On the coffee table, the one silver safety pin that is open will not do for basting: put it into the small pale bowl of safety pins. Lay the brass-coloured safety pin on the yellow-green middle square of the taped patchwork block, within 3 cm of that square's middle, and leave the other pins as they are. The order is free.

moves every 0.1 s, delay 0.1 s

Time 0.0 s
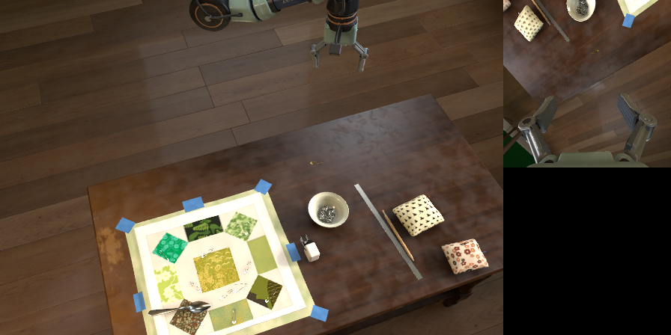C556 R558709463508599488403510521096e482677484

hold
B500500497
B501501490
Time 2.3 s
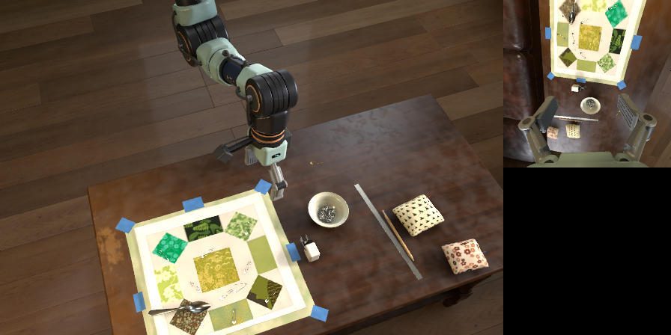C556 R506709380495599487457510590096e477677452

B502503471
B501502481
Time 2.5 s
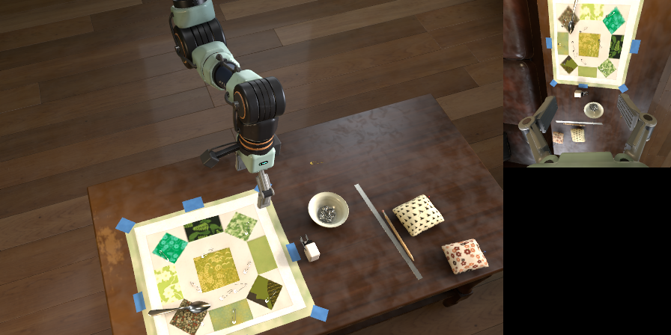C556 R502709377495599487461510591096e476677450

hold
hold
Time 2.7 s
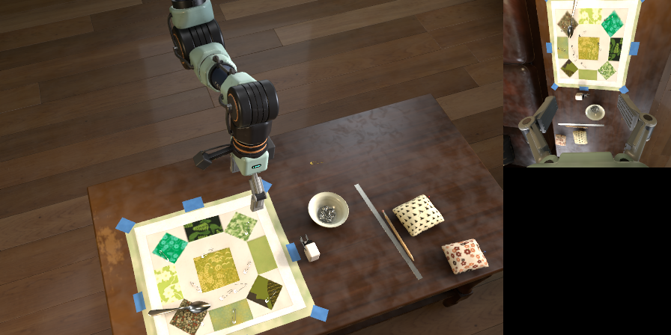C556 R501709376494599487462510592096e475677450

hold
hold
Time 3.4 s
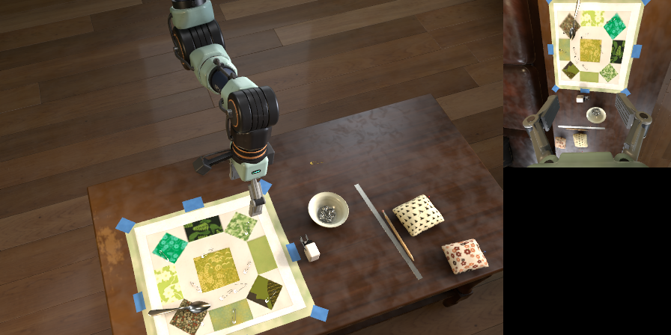C556 R499714370491598484458510590072e476676448

R490528463495493512500
R490528463496492513500
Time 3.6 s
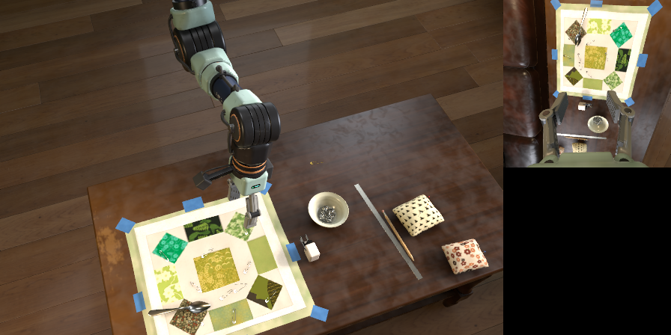C556 R498719365486597481455510589052e478675444

R491527464497492514500
R491526467498494513500
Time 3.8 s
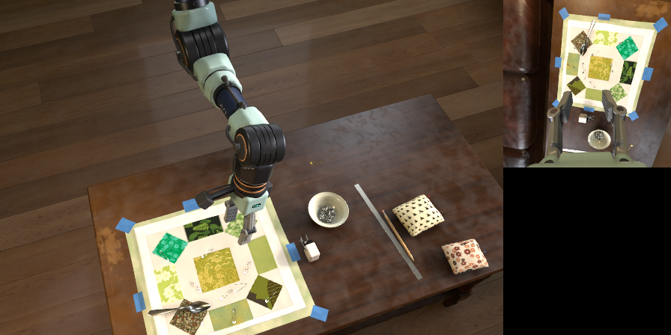C556 R495726355475594478448506585050e480671438

R493520473499496509500
R495515479500497506500
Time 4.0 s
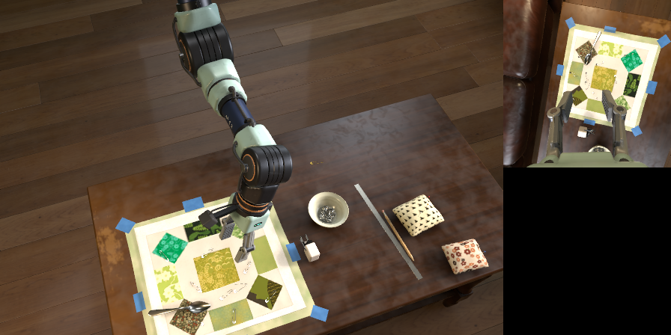C556 R493730350470593478445502584050e482667432

R498507490500498503500
hold
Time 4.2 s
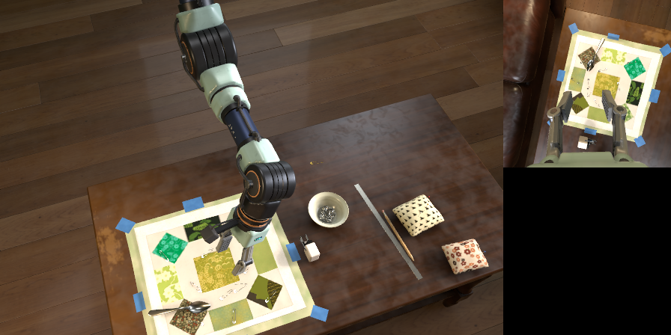C556 R492733347467592478444500583050e483664429

R500500500
hold
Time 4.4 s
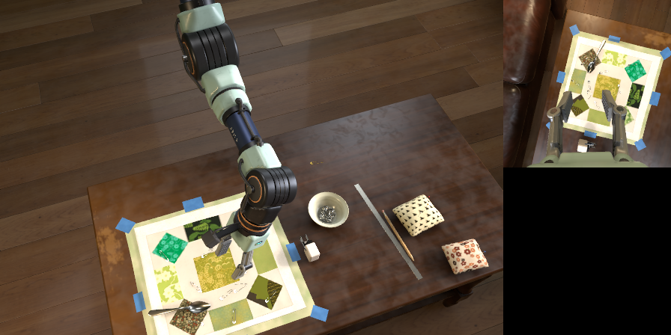C556 R492733347467591477443500582050e483665429

hold
hold
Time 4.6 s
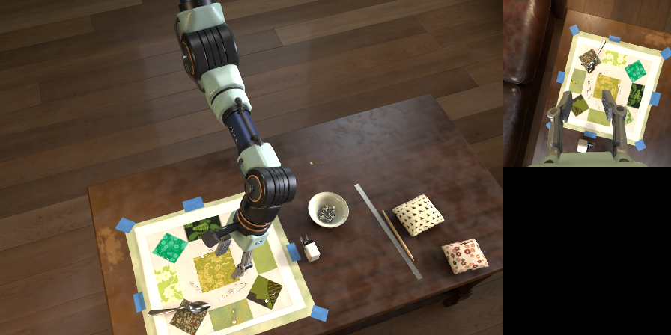C556 R492733346467591477443500582050e483665429

hold
R500502500
R500506500e500506500
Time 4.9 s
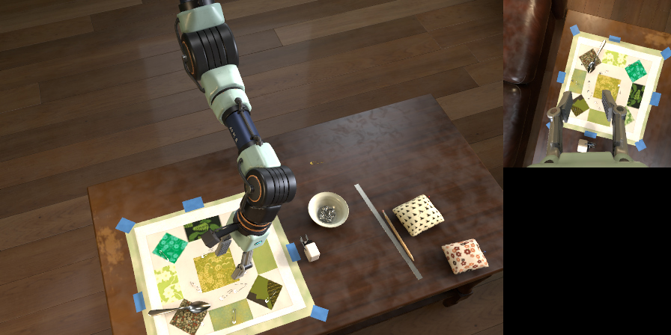C556 R492733346467591477443500582050e483665429

R500512500e500513501
R500519500e500520501
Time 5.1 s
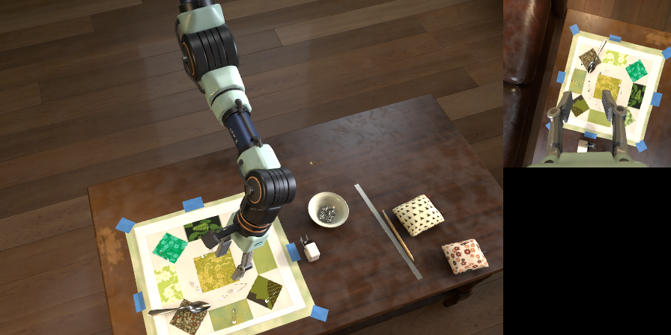C556 R492736347467591477443500582050e483667429

R500524500e500521500
R500527500e501522499
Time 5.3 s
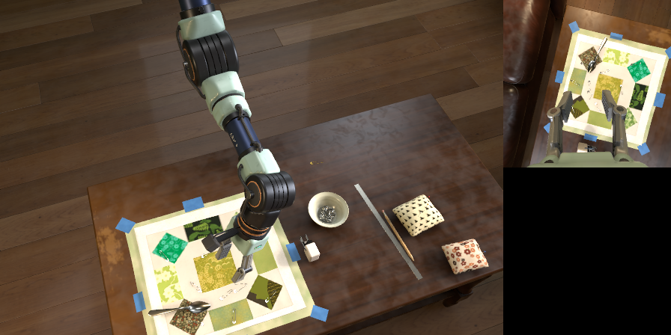C556 R492740346467591477443500582050e483671429

R500526500e501522499
R500524500e500523500
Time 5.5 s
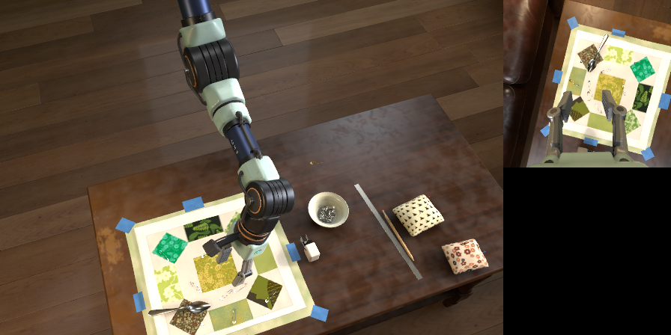C556 R492746347467591477444500583050e483676429

R501521500e500522501
R500521500e500522501
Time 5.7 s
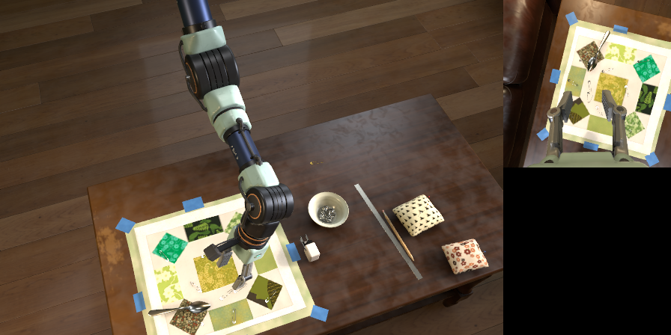C556 R492750346467591477443500582050e483681429

R500522500e500522500
R500522500e500523500
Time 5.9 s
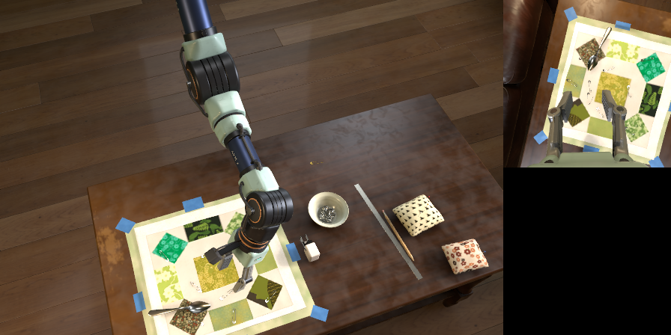C556 R492755347467591477443500582050e483685429

R500523500e500523500
R500522500e500522501
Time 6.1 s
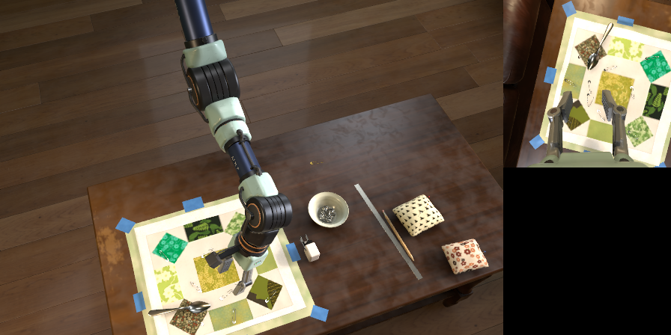C556 R492760347467591477443500582050e483690429

R500521500e500522500
R500522500e500522500
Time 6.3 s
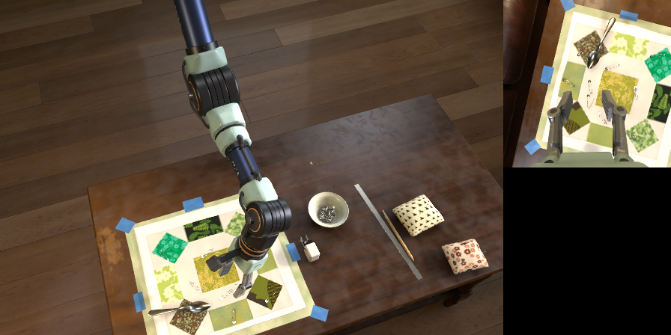C556 R492764347467591477443500582050e483694429

R500522500e500522500
R500520500e500523501
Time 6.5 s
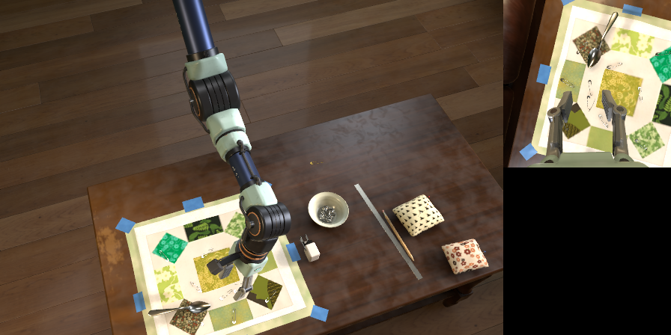C556 R492770347467591477443500582050e483699429

R500513500e499522502
R500508500e500514502
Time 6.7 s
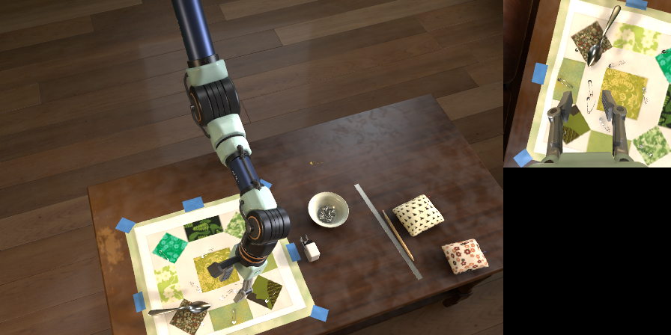C556 R492772347467591477443500582050e483704429

hold
hold
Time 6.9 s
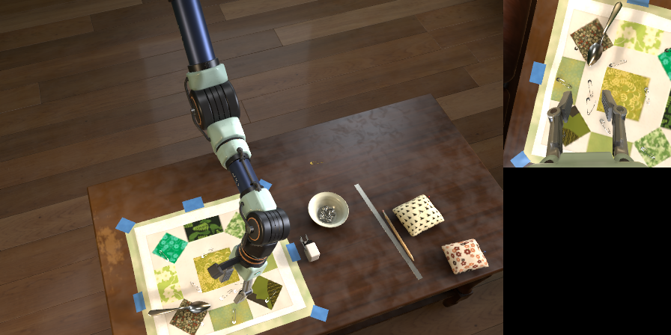C556 R492773347467591477443500582050e483705429

hold
hold
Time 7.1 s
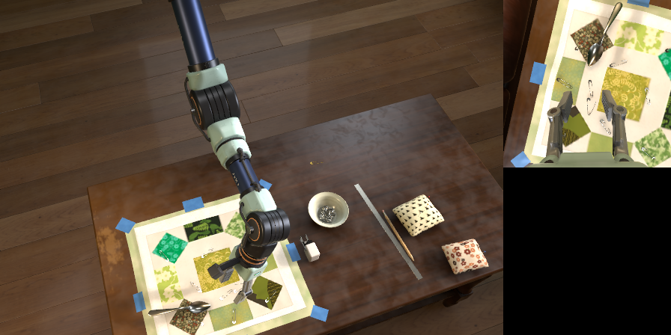C556 R492773346467591477443500582050e483705429

R501508502500501500463
R502515503500502500500
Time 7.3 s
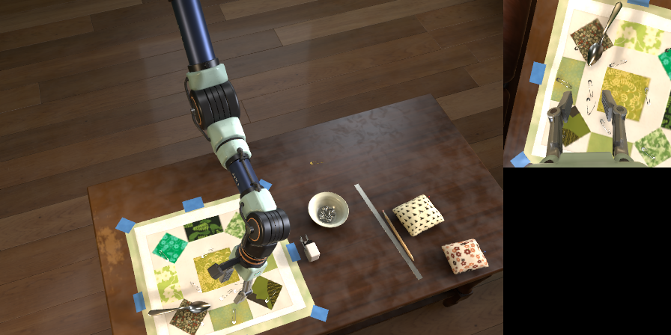C556 R493775347466591478444500583046e483705429

R501515503
R500510501
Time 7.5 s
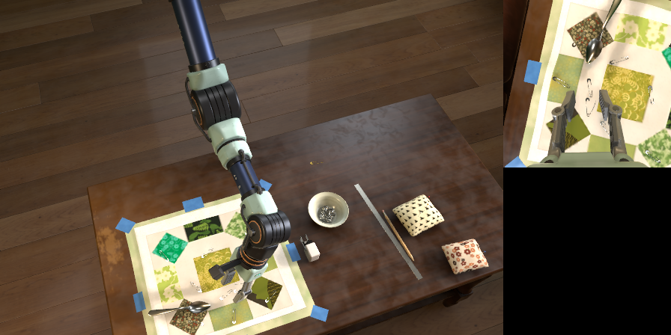C556 R493777347466591478445500583028e484704428

R500507500
R500506500
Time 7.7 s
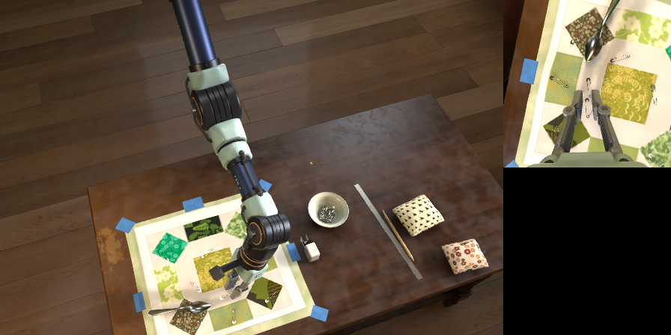C556 R493779347466591478445500583013e484703428

hold
R500502500
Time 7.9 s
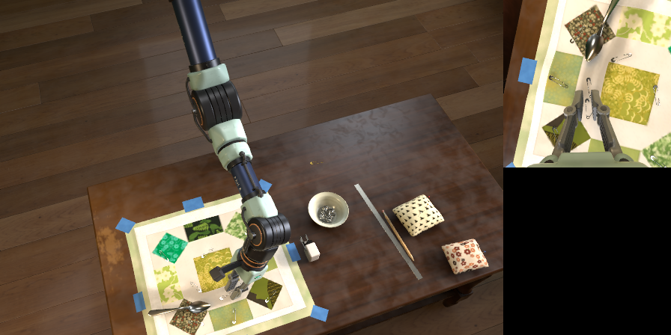C556 R493780348466591478445500583013e484703428

hold
hold
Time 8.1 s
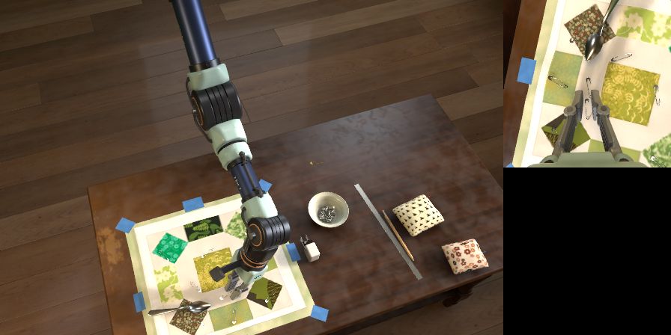C556 R493780347466591478445500583013e484703428

hold
hold
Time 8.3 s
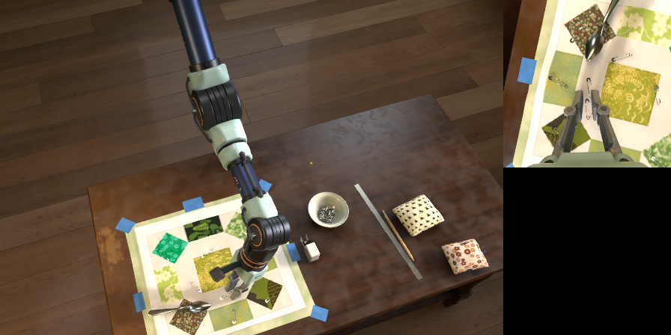C556 R493780347466591478445500583013e484703428

hold
hold
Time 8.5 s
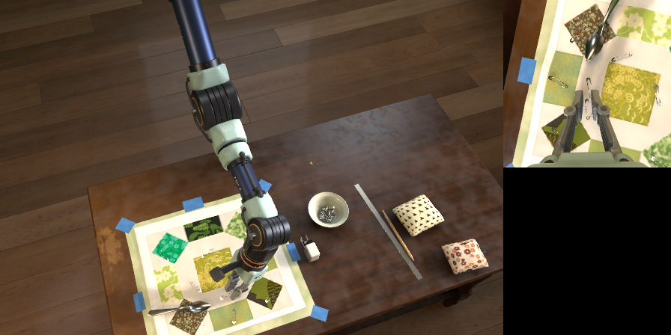C556 R493780347466591478445500583013e484703428

R500501500500500500493
hold
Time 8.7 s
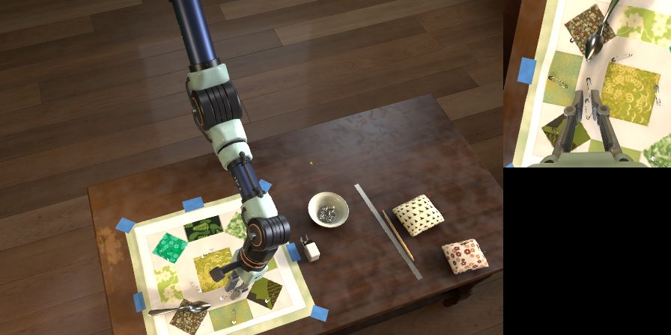C556 R493780347466591478445500583012e484703428

hold
hold
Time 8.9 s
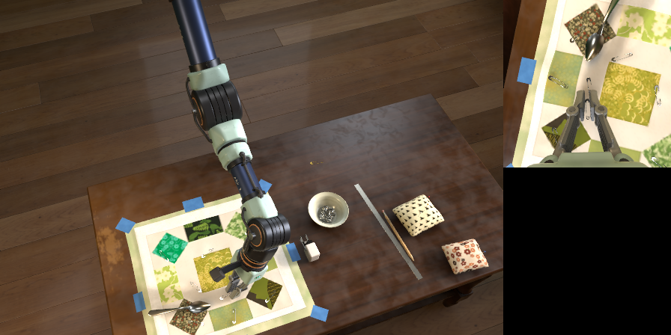C556 R493780347466591478445500583007e484703428

hold
hold
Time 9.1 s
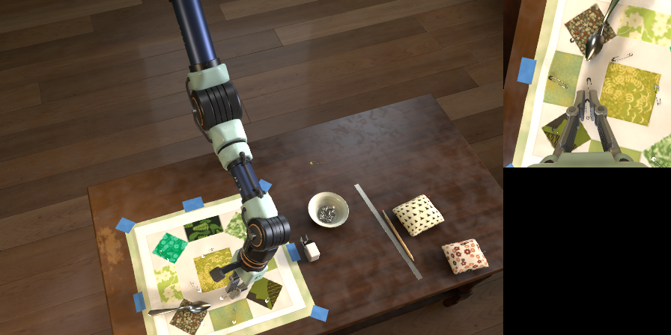C556 R493780347466591478445500583007e484703428

R500498500
R500494500
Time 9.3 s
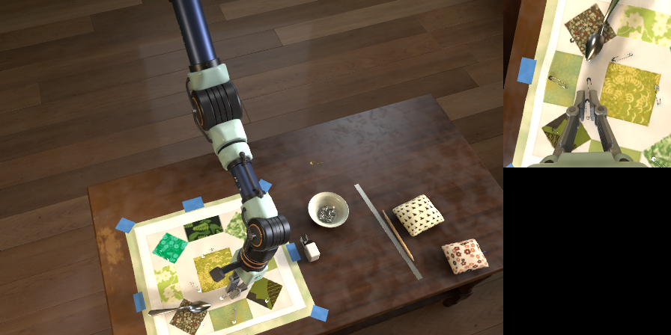C556 R493780347466591478445500583007e484703428

R500489500
R500486500
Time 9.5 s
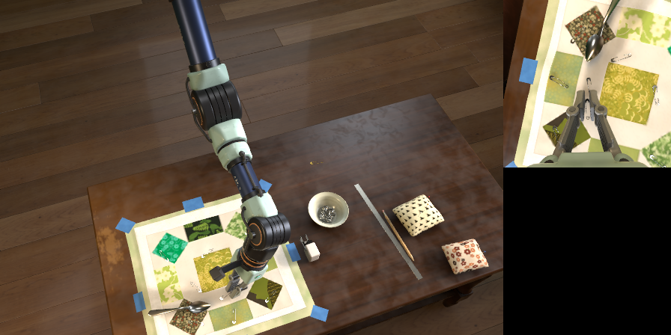C556 R493777347466591478445500583007e484704429

R500490500
hold
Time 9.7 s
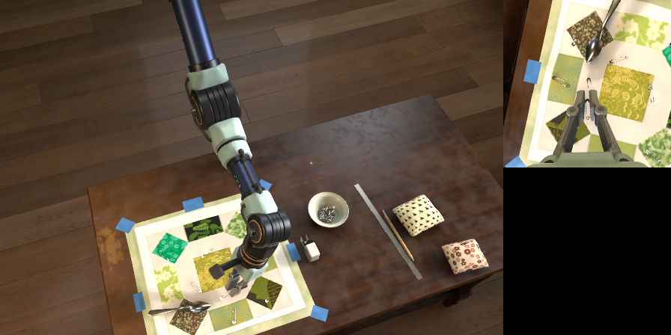C556 R493775347466592478445500583007e484705429

hold
hold
R509493507500495500500
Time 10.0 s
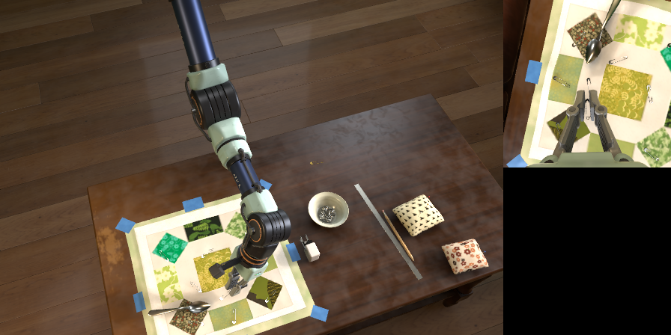C556 R493775347466591478445500583007e484705429

R518486514500490500500
R525483521500485500500
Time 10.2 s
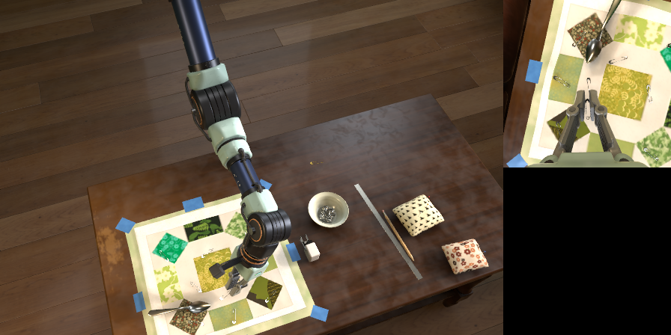C556 R495773349467591476441500581007e484707433

R528483522501482500500
R528485521501480500500
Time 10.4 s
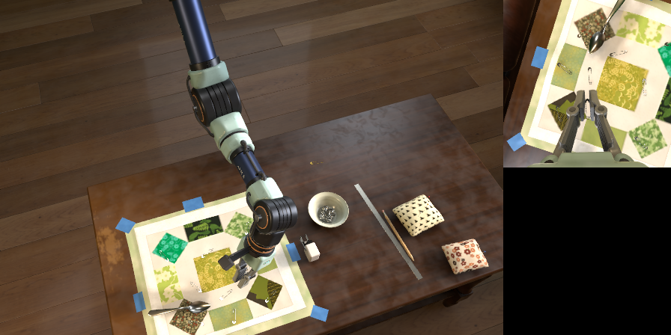C556 R500769353470591473432500574007e484711439

R527489520501480499500
R526493520501480499500
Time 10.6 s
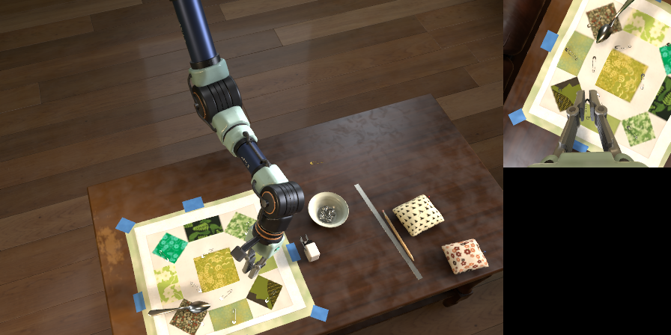C556 R506766358475592469423500563007e483713444

R526495520501480500500
R525498519501481500500
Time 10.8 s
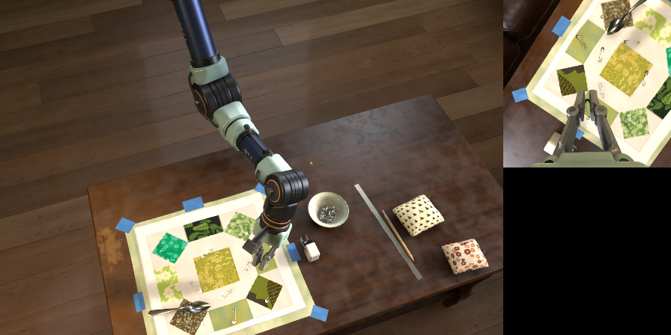C556 R512765362480592466414500551007e483715447

R525499518501481499500
R524500519501480499500
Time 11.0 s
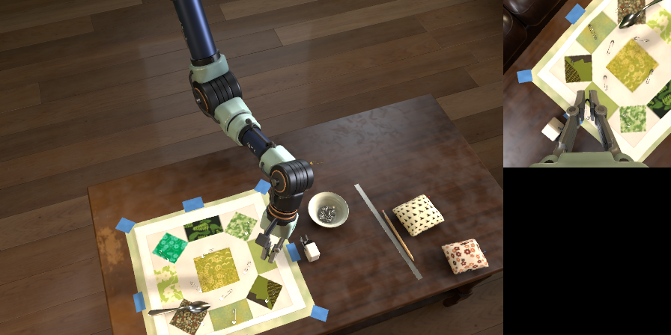C556 R517765366485592464408500539007e483716451

R523500519501481500500
R524501519501480500500
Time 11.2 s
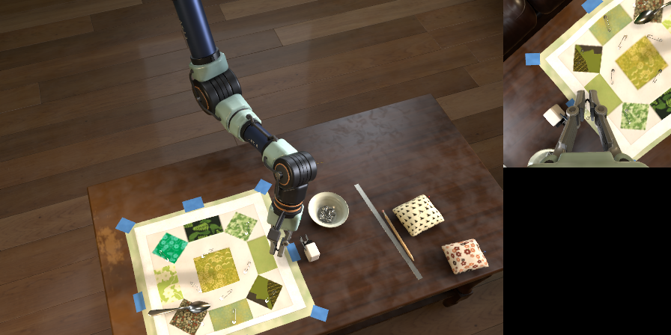C556 R523764371491592463403500523007e483717453

R525500519501480499500
R524500519501481499500
